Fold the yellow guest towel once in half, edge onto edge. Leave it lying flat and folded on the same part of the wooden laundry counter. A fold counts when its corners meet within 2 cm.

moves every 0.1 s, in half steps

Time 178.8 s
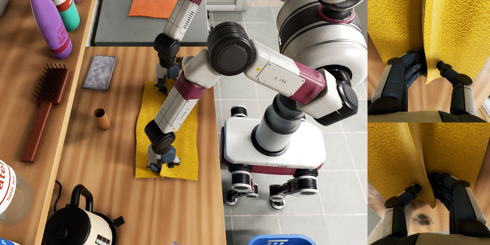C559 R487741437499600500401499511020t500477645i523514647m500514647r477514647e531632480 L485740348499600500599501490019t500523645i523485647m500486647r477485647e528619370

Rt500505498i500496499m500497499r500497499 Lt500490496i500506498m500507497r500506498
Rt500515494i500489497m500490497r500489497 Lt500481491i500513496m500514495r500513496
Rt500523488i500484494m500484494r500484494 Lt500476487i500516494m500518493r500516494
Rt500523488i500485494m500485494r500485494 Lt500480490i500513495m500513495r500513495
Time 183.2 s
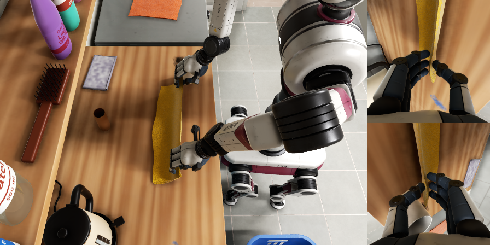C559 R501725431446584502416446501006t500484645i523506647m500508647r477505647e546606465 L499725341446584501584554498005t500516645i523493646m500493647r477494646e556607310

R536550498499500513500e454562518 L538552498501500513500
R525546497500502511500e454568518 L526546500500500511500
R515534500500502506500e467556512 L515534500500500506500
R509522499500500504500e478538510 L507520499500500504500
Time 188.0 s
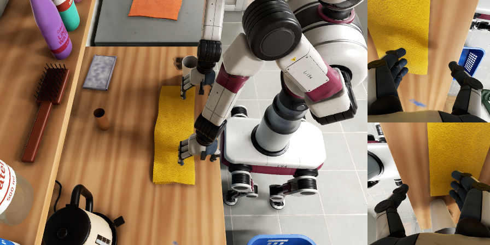C559 R517728422489599500401489502090t500446645i523554646m500554647r477554646e538617480 L515728349489599501599511497090t500554645i523446647m500446646r477446646e546595361

R472440558501500507500 L471440445499500508500i500501500m500501500e536470498
R474440556501500509500 L473438445499500508500e534472497
R479436550501500509500 L477436451501500509500e534472501
R483436541501500509500 L479436461501500509500e534474506
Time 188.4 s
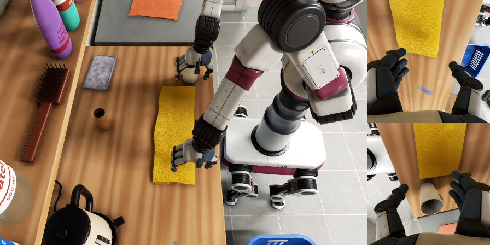C559 R511714433483598500402483502090t500446645i523553647m500553647r477553647e544609493 L509714338483598501598517497090t500554645i523446647m500447646r477446646e553589361

R489448526502500505500 L487448475500498506500e530480510
R493462512501500503500 L493462486498498504500e523486512
R497480503501500503500 L498480495
R500492500
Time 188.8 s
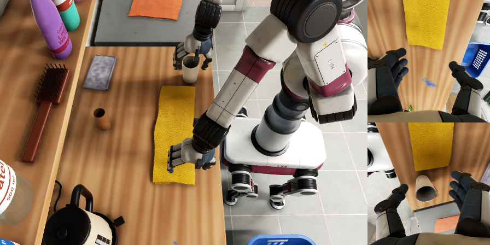C559 R510706437479598500402479502090t500445645i523553647m500553647r477553647e548605498 L507706334479598501598521498090t500554645i523446647m500447646r477446646e559586362

hold
hold
hold
hold
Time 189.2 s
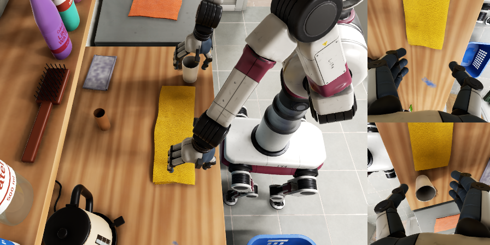C559 R510706437479598501402479502090t500445645i523553647m500553647r477553647e549605497 L507706334479598500598521498090t500554645i523446647m500447646r477446646e559586363

hold
hold
hold
hold
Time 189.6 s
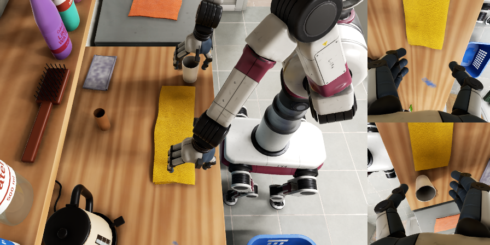C559 R510706437479598501402479502090t500445645i523553647m500553647r477553647e549605497 L507706334479598500598521498090t500554645i523446647m500447646r477446646e559586363

hold
hold
hold
hold
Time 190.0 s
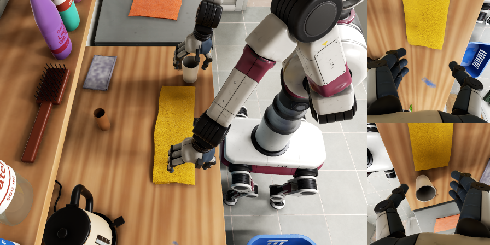C559 R510706437479598501402479502090t500445645i523553647m500553647r477553647e549605497 L508706334479598500598521498090t500554645i523446647m500447646r477446646e559586363

hold
hold
hold
hold
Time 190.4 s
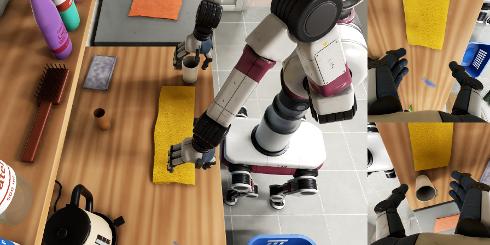C559 R510706437479598501402479502090t500445645i523553647m500553647r477553647e548605497 L508706334479598500598521498090t500554645i523446647m500447646r477446646e559586363

done
